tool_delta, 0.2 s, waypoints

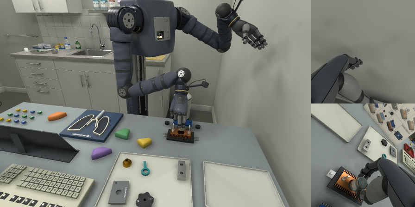R 122 451 662, 1 99 12, -20 12 -97, 25, tips 15 25 124, 24 66 125, 7 65 126, -10 43 56, -22 42 51. L 462 115 831, 13 66 -74, -95 -13 -29, 96, tips 15 12 123, 21 -106 124, 4 -106 125, -13 -107 122, -28 -104 102. Base. Camera 535, 0 46 89, 100 0 0

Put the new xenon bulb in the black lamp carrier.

R500503516503500500485t501511497i499495499m500495498r500500500l500500500 L500500500 B500500500
